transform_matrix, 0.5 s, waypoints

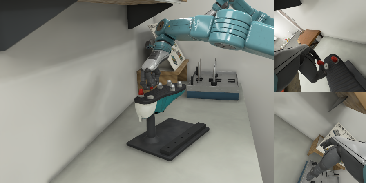R 532 -196 353, 0 0 -100, 100 0 0, 96, tips 15 -12 123, 21 106 124, 4 106 125. L 578 347 222, 0 0 -100, -9 -100 0, 5, tips 18 -32 106, 18 -61 108, 6 -44 63. Base. Camera 197 1125 470, 47 -84 -28, -88 -48 -5
right matrix: 0.001 1.000 -0.001 0.532 1.000 -0.001 0.000 -0.196 0.000 -0.001 -1.000 0.353; gripper: 0.096; thumb: 0.015 -0.012 0.123; index: 0.021 0.106 0.124; middle: 0.004 0.106 0.125
left matrix: 0.996 -0.087 0.000 0.578 -0.087 -0.996 -0.001 0.347 0.000 0.001 -1.000 0.222; gripper: 0.005; thumb: 0.018 -0.032 0.106; index: 0.018 -0.061 0.108; middle: 0.006 -0.044 0.063
base: 0.000 0.000 0.000

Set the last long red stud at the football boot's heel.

left matrix: 0.996 -0.091 0.002 0.578 -0.091 -0.996 0.001 0.346 0.002 -0.001 -1.000 0.214; gripper: 0.000; thumb: 0.018 -0.036 0.104; index: 0.019 -0.056 0.105
